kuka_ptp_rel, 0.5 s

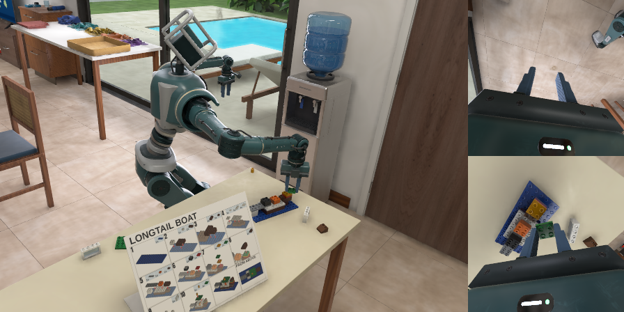R joints 77 88 -86 99 88 -81 -53, 374 -502 100, 0 0 -100, 90 -44 0, 31. L joints 72 74 -66 79 84 -96 -55, 450 520 156, -1 0 -100, -86 -51 0, 41. Torso joints 325. Base. Camera -400 -1715 967, 34 82 -46, 93 -36 6

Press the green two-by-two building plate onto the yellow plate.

R: PTP_REL {A1 -0.01, A2 -0.03, A3 -0.01, A4 -0.06, A5 0.01, A6 0.01, A7 -0.03}
R: GRIP(12.0)
SET_base({forward -3.0, left -5.2, turn_left 5.82})
